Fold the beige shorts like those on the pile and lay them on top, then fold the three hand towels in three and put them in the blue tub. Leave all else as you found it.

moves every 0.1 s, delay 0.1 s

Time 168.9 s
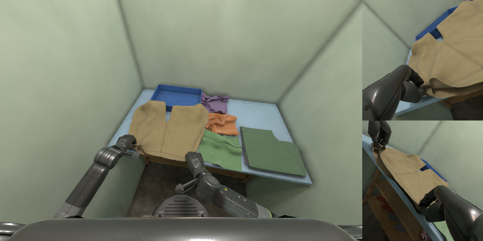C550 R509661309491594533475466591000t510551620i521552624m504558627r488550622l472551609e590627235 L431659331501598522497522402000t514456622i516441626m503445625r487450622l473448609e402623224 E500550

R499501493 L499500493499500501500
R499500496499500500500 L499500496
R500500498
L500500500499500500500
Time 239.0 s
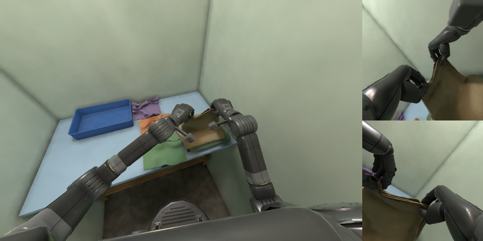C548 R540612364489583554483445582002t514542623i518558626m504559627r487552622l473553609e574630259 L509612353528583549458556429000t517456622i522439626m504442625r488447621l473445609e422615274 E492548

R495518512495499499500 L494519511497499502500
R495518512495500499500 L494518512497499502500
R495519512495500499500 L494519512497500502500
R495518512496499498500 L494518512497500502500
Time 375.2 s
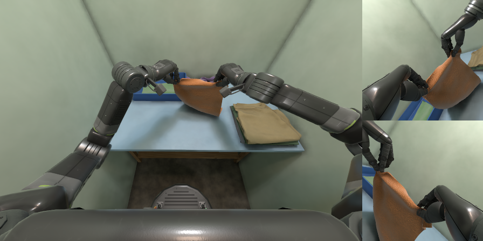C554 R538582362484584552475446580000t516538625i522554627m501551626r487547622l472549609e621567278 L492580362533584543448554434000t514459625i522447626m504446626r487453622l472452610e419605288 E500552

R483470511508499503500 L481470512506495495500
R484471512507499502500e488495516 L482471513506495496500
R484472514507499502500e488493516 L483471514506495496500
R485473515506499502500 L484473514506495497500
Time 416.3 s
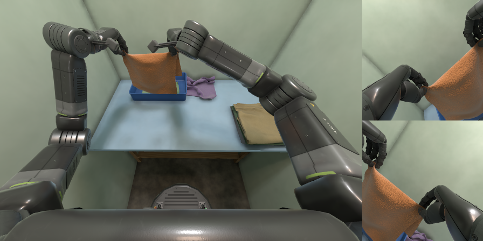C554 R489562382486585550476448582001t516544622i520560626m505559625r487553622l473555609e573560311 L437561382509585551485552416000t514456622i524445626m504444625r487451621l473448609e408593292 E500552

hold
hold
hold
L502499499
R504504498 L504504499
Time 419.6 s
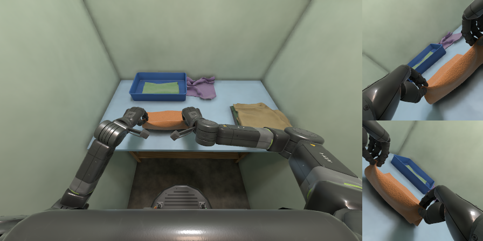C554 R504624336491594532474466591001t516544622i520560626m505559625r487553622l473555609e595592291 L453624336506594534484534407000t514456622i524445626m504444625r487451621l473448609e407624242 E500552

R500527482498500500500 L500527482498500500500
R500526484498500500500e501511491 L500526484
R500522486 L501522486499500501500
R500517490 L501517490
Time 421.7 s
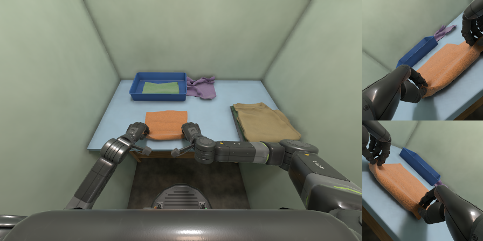C554 R504639326491595530474469591001t516543622i521560626m505559625r487553622l473555609e595600284 L453639327506595531484531406000t513456622i521444626m504444625r487450621l473448609e407624226 E500552

R501499499t499492501i500501499m500502499r500508500l500506500 L500499499t501512502i499496499m500496500l500492500
Rt499486502i500505500m499506500r501508499l500510500 L500500499t501515501i499491499m500492500r500491500l500492500
Ri500504500m499504500r500507500l500507500 Lt500506500i500495500m500497500r500496500l500494500
R500500500499500499500t499487501i500509500m500508500r500510500l500510500 L500499499500501501500t500507500i500492500m500493500r500492500l500491500
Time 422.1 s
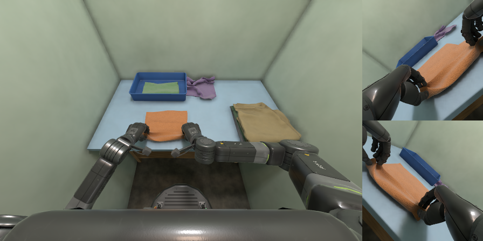C554 R505639326491595530474469591009t516537623i521560625m504561625r487560621l473561609e595600284 L453639326506595531484531406015t515468624i521439625m504438625r487439621l473438609e406624225 E500552

R500499500t500495500i500504500m500503500r500506501l500505500 Lt500502500i500497501m500497500r500496500l500494500
Rt500493500i500508500m500507500r500509500l500509500 Lt500507500i500493500m500493500r500492500l500491500
Rt500498500i500502500m500503500r500503500l500503500 L500499500499500500500t500504500i500496500m500496500r500496500l500495500
Rt500493500i500506500m500507500r500507500l500507500 Lt500507500i500494500m500493500r500494500l500493500
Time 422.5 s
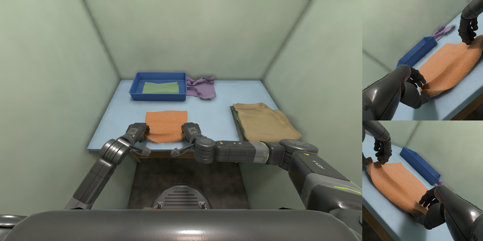C554 R505639326492595529473470592027t515526624i521568625m504568625r487569622l472570609e595600284 L452638326505595531483531406027t515474624i521432625m504432625r487431621l473430609e406624225 E500552

R500499500499500500500t500496500i500503500m500503500r500503500l500503500 Lt500503500i500497500m500497500r500497500l500497500
Rt500494500i500506500m500506500r500506500l500506500 Lt500505500i500495500m500495500r500495500l500495500
R500498500i500503500m500503500r500503500l500503500 L500499500499500500500t500504500i500496500m500496500r500496500
R500498500499500500500t500496500i500504500m500505500r500504500l500505500 Lt500504500i500496500m500496500r500496500l500496500
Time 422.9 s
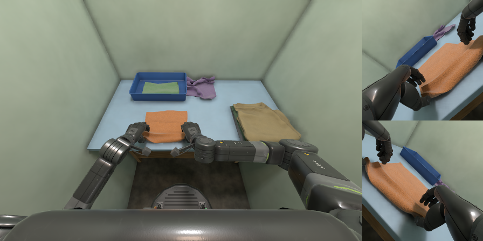C554 R505639326492596528473471592039t515520624i521574625m504574625r487575622l472576609e595600285 L452638326505595530483530406039t515480624i521426625m504426625r487425621l473423609e406624225 E500552

Rt500496500i500504500r500503500 Lt500504500i500497500m500497500r500497500l500497500
Ri500503500m500503500l500503500 L500499500499500500500m500498500
R501499500499500499500i500502500r500502500 Li500498500m500498500r500498500
R501498500 L500499501499500501500
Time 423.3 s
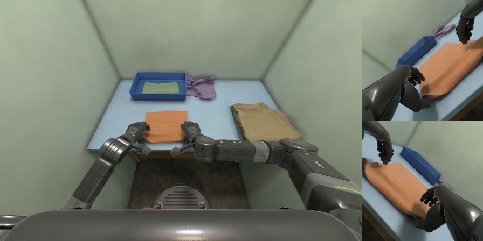C554 R505638326492596527473471592048t515515624i521578625m504579625r487579622l472581609e595600285 L452638326505596529483529406048t515485624i521422625m504422625r487421621l473419609e406624226 E500552

R500489501498500500500 L500491501499500501500
R499476501498500500500e498489511 L499476501498500500500
R499467503498500499500 L499467502497500500500
R498469504497500499500 L499469504496500501500
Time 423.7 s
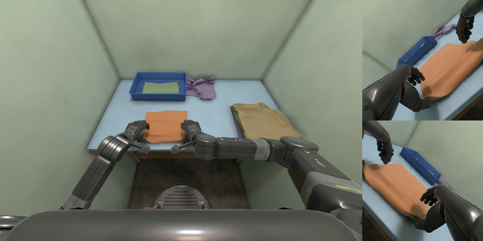C554 R505634326492596525473474593050t515515624i521579625m504579625r487580622l472582609e594598287 L452634326505596527483527405050t515485624i521421625m504420625r487420621l473419609e405624229 E500552

R498479510496500499500t500501500i500499500m500499500r500499500l500499500 L499479510496500501500t500497500i500501500r500505500l500504500
R498490519495500499500 L499490519495500501500t500492499i500503500m500502500r500502500l500501500
R499498530494500498500t500502500m501500500r500497500l500497500 L499498529494500501500t500499500i500500501m500500501r500502500l500502500
R499500539493500498500t501507500i500497500m500499500e492486514 L499500537493500501500t500494500i500503500m500502500
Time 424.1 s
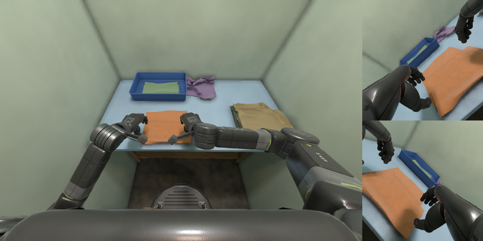C554 R504626330494598521473478594049t515515624i521579625m504579625r487579622l472581609e593593292 L451626329504598522483522404047t515483624i521422625m504421625r487423621l473421609e405623241 E500552

R498501544493500498500t500502500i500498500m500498500l500499500e490485515 L499501542493500501500t500500501m500502500r500502500l500502500
R498501545494500499500t500504500i500498500m500499500r500498500l500498500e488486515 L499501542493500501500t500498500m500501500
R498503541494500499500t500509498i500494499m500496499r500497500l500497500 L499503539494500501500t500493499i500505500m500503500r500503500l500502500
R499505536495500499500t500501500i500497500m500496500 L499505534495500501500t500500499i500499500m500501500
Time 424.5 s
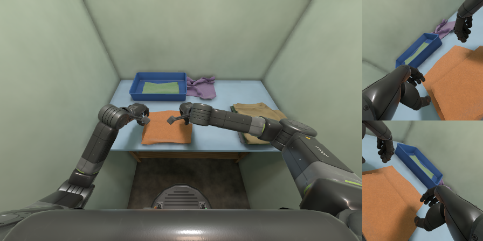C554 R503627345497599511472488595043t515519624i521576625m504577625r487577622l472579609e589588297 L451627344502599512483512402041t515480624i521424625m504423625r487424622l473422609e408621258 E500552

R499510531495500499500t500504500i500497500m500498500r500498500 L499510528496500501500t500496500i500502500m500502500r500502500l500502500
R499517528496500499500t500496501 L499516525496500501500t500503501m500502500
R499521524497500499500t500501500r500499500l500499500 L498521522496500501500t500499500m500501500
R499523521497500499500t500498500m500498500 L499522520497500501500t500494499i500504499m500502499
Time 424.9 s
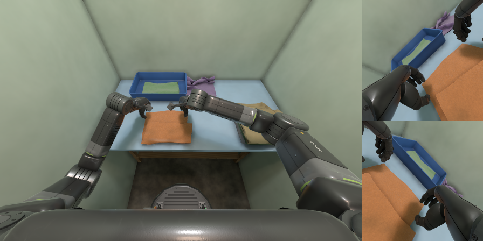C554 R502631358499600503472496596035t515523624i521573625m504574625r487574622l472576609e583586300 L450631356501600504482505402036t515477624i521426625m504425625r487426622l473424609e412618268 E500552

R500521516498500499500 L499520515498500501500t500501500i500501500m500502500
R500516511 L500515510
R501509506500500500500 L500510505t500505501
R500504502500500500500 L501504501500500500500
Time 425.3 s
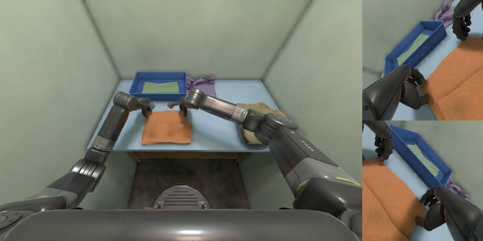C554 R502639365500600500472500596036t515522624i521572625m504573625r487573622l472575609e578588301 L450639362500600500482500402034t515476624i521428625m504427625r487426622l473424609e415617271 E500552

hold
hold
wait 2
R501498499
L500498499
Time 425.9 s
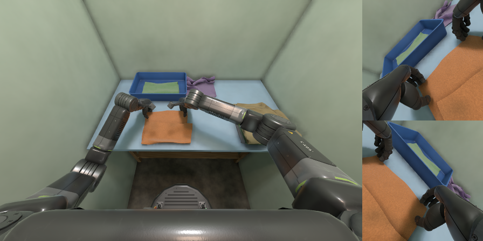C554 R502641366500600500472500596036t515521624i521572625m504573625r487573622l472575609e577588301 L450640363500600500482500402036t515479625i521428625m504427625r487426622l473424609e415617271 E500552

R501498498 L500498498
hold
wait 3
R500501499 L501501499
R500503499 L501503499
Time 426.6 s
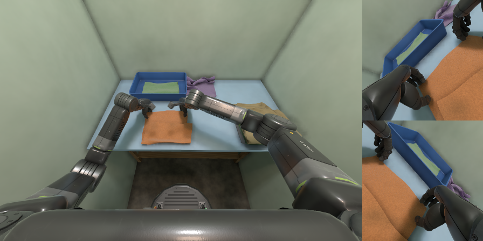C554 R502640366500600500472500596036t515521624i521572625m504573625r487573622l472575609e577588301 L450640363500600500482500402036t515479625i521428625m504427625r487426622l473424609e415617271 E500552

R500505499 L501505499
R500505499501500500500 L500505499501499500500
R500505499 L500506499
R500505499e500500499 L500505499
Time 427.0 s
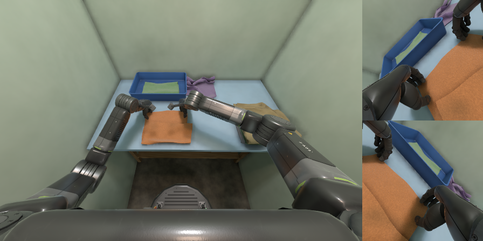C554 R502642366500600500472500596036t515521624i521572625m504573625r487573622l472575609e577589301 L450642363500600500483500402036t515479625i521428625m504427625r487426622l473424609e415618270 E500552

R500505499501500501500 L501505499
R500505499 L501505499501500500500
R501506499 L501506499
R501498499 L500499499500500500500
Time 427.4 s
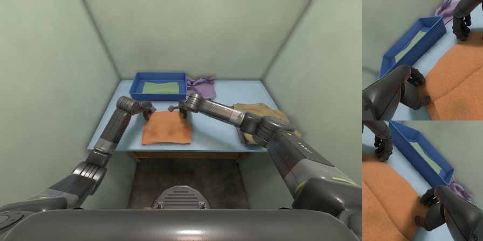C554 R502645366499600501472499596036t515521624i521572625m504573625r487573622l472575609e577590301 L450645363500600502483502401036t515479625i521428625m504427625r487426622l473424609e415618270 E500552

hold
Lt501500500
hold
hold
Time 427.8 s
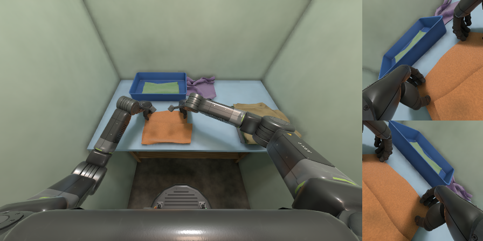C554 R502644366499600501472499596036t515521624i521572625m504572625r487573622l472575609e577590300 L450644363500600501483501401037t515479625i521428625m504428625r487426622l473424609e415618270 E500552

hold
R500500499t500502500i500498500m500498500r500497500l500498500 Lt500497500i500502500m500503500r500503500l500502500
R501501498t500504500m500499500r500494500l500494500 L500500498t501495499m500501500r500506500l500506500
R501502497t501514497i500493498m500497499 L500500497t501486497i500506499m500503499r500506500
R501502497t502525493i500487497m500494499r500496500l500495500 L500501497t502476493i500512497m500506498r500505500l500505500
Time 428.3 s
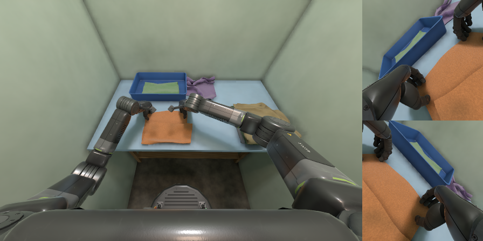C554 R502645366499600501472499596033t515523624i521571625m504571625r487570622l472572609e577590300 L450644363500600501483501401032t515476624i521429625m504429625r487430622l473428609e415618269 E500552

R501502497t503531489i500483496m500491498r500497500 L500501497t503470490i499516496m500509498l500503500
R501501497i499486496m500492498r500497500l500497500 Lt502476491i499514496m500508498r500503500l500503500
Rt502515494i499489497m500493499r500495500l500495500 L500500497t502485494i499511497m500507499r500504500l500505500
R502501497i499488497m500494499r500495500 L499501496t502485494i500512497m500506499r500505500l500505500
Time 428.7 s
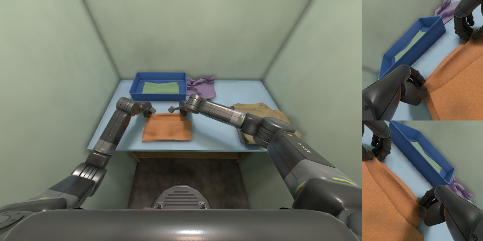C554 R502645365499600501472499596003t516544619i521561623m504563623r487565622l472568609e577591300 L450645362500600502483502401003t516456619i520439623m504436623r487435622l473432609e415619269 E500552

R502501497t502514493i500487496r500496500l501496500 Lt502485493m500506498r500504500l500505500
R502502496t502516493i500485496m500494499r500496500l501496500 L499501497t502484492i500514496m500507498r500504500l500504500
Rr500497500 L500501497t502483492i499515495m501508498r500503500
R502502497t502517492i499485495r500497500l500497500 L500502496r500503500l500502500
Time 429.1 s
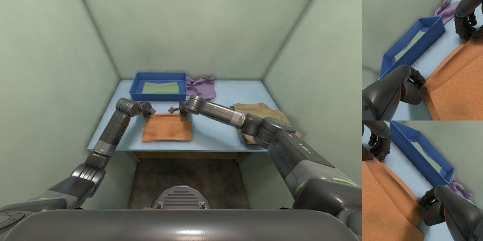C554 R502645364499600502472498596001t517544620i521561624m504560623r487560622l473562610e578591300 L449645362500600502483502401002t517455620i521439624m504438624r487440622l473438609e415619268 E500552

R502503496t502519491i499483494m500493498r500497500l500497500 L499502496t502482491i499516495m501508498l500502500
R502503496 L499502496t502481491r500502500
R502503496 L499502496m500508497l500502500
Ri499482494r500498500l500499500 L499502497t502480490i500517494m500509497r500502500
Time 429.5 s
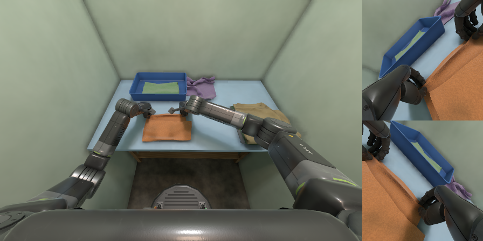C554 R502645364499600502472498596000t517545620i522561625m504559624r487557622l473559610e578591300 L449645361500600502483502401001t517456620i520439625m505439625r487443622l473440609e414619267 E500552

R502503497t502520490m501493497l500499500 Lt502479490r500502500l500502500
hold
R502503498i498482493r500499500l500498500 Lt502479489i499518493m500510496
Rm500493497 Lt502478489r500501500l500501500
Rt502521489
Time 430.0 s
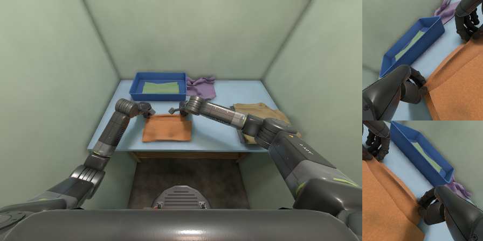C554 R502645363499600502472498596000t517544621i523560625m504558624r487555622l473557610e579591300 L449645360500600502483502401001t517455621i522440625m504440625r487445622l473443609e414619267 E500552

Ri497481493
Lr500501500l499501500
hold
Rm501492498
R503502499r500499500 L500502499
R503497498501501499500t503522489 L500496498501500500500
R503489496503501500500i500480493m500492497l500499500 L500489496502500500500
R502477494505501501500t503523489r500499500 L500477495505500499500i497519493m500510496
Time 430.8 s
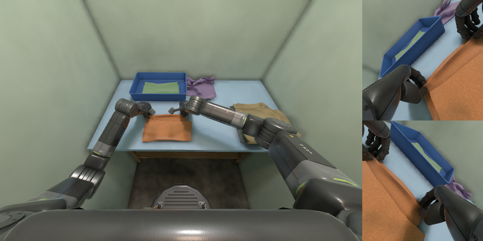C554 R502645363499600502472498596000t516544621i520560625m505557625r487554622l473556609e579591299 L449644360500600502483502401001t518455621i523439625m504440625r487446622l472444609e414619267 E500552

R502466493507500501500 L500467494508500499500
R502461492509500501500t503524488i499479492m500491496r500498500l500499500 L501462494509500499500m501510496
R503461493509500502500l500498500 L501462495509500499500t502477488i499520492m501510496r500501500l500501500
R503462494509500503500t503524488e513490500 L502462496509500498500
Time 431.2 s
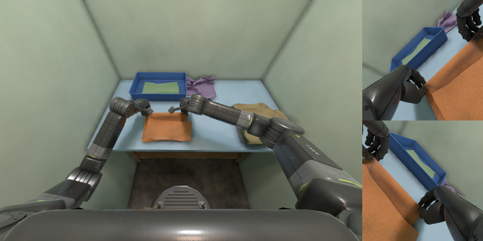C554 R503634361498599511473489595000t516544621i521561626m504557625r487553622l472555610e583590299 L449634358502599511483512402000t517456621i520440626m504441625r487446622l472444609e412619265 E500552

R504462495509500503500i498478491m501491496r500499500e513489500 L502462497509500498500
R504462495510500502500e512489500 L503461497510500498500m501510496
R504461494510500502500 L503460496510500498500
R504462494509500503500 L503461496510500498500
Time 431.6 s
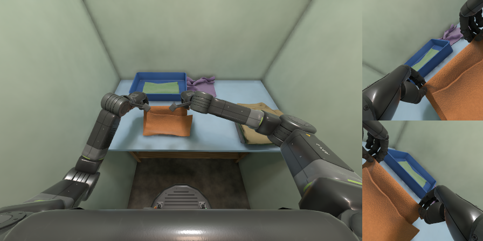C554 R504619359494597524473475593000t515545621i519561626m503557625r487551622l472553609e588586298 L450619358504597524483524404000t517455621i520440626m504441625r487447622l472445609e410618265 E500552

R505463495509500503500 L503462497510500499500m500511495
R505462497509500503500 L503462498510500499500
R505463498509500502500 L503463498509500498500
R504462500509500502500e506487502 L503462500509500498500
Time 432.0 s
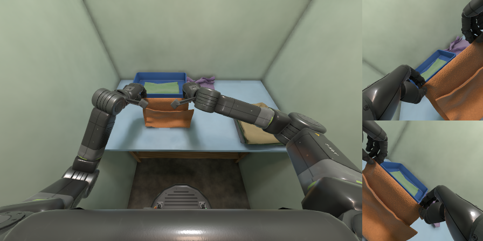C554 R505604358490593536474463589000t515545621i518561626m503557625r487551622l472553609e592583298 L452604357506593537484537409000t517455621i520439626m504441626r487447622l472445609e410617267 E500552

R503463502509500502500e506487503 L503462503509500498500
R504462506509500503500i502477491e504486503 L503461507509500498500
R504463509508500503500 L503462511509500498500t503477488
R504463512508500502500 L504462514509500499500l500501500
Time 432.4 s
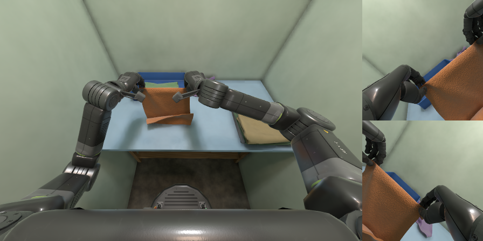C554 R506589360487587547476452584000t515545621i518561626m503557625r487551622l472553609e594578299 L453590359508588548485548414000t516455621i520439626m503441626r487447622l472445609e411615272 E500552

R503465514508500502500t503524487 L504465516508500499500
R503466516508500502500 L503466517508500499500
R503468517508500502500 L502468518508500498500i500521492
R502470518507500502500e499488504 L502470519507500498500
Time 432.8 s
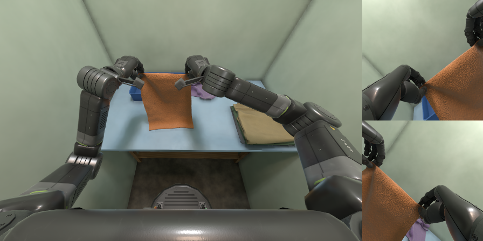C554 R507576366485582556477442578000t517545621i521561627m504557625r487551622l472553609e594574300 L454576366510582557486558420000t516455621i520439626m503441626r487447622l472446609e413610280 E500552

R502472520506500502500e499488504 L502472521507500499500r500501500
R502474523506500502500e497489505 L502474523507500499500t502476488
R502478526506500502500 L502477526506500499500
R502480527505500502500 L502480527505500499500
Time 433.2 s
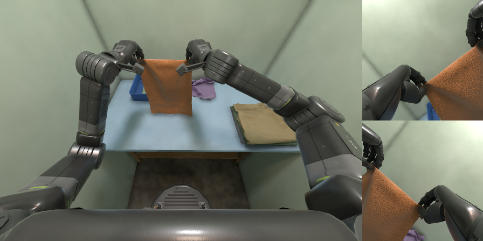C554 R508565375483576562479435573000t517546621i521561627m504557625r487551622l472553609e593569302 L455565375511576564487565425000t518455621i522440626m503441626r487448622l472446609e416605287 E500552

R502483525504500501500 L501483525504500499500
R501486520503500501500 L501488520503500499500
R501490514503500501500 L500490514503500499500m501512495
R501495507 L501494507
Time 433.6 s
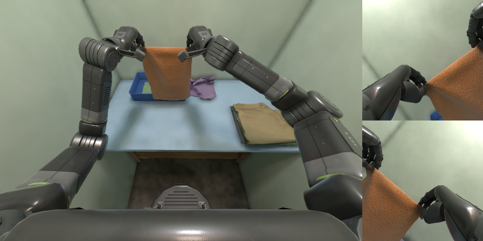C554 R509558385482572566480431570000t517546621i521562627m504557625r487551622l472553609e590567304 L455558385512573568487569429000t518455622i522439626m503441626r487448622l472446609e418600292 E500552

R501498502 Li497522491
Lr500501500l500501500
Lt502476487
R500499499
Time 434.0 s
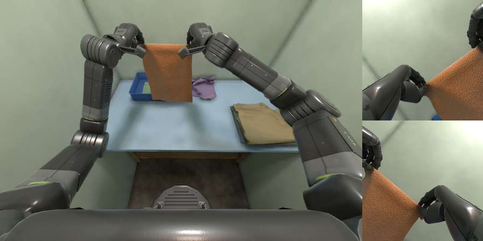C554 R509557387481571568480430569000t517546621i521562627m504557625r487551622l472553609e590567304 L456557387512571569488570430000t516455622i518439626m503441626r487448622l472446609e419599294 E500552

L499499499
hold
L498499499
hold
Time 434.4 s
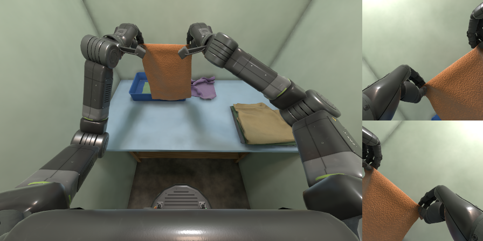C554 R509557387481571568480430569000t517546621i521562627m504557625r487551622l472553609e589567304 L456557387512571569488570430000t516455621i517439626m503442626r487449622l472447609e419599293 E500552

hold
hold
hold
hold
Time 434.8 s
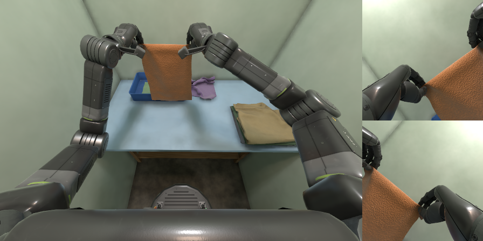C554 R509557387481571568480430569000t517546621i521562627m504557625r487551622l472553609e589567304 L455557387512571569488570430000t516455621i517439626m503442626r487449622l472447609e419599293 E500552

hold
hold
hold
hold
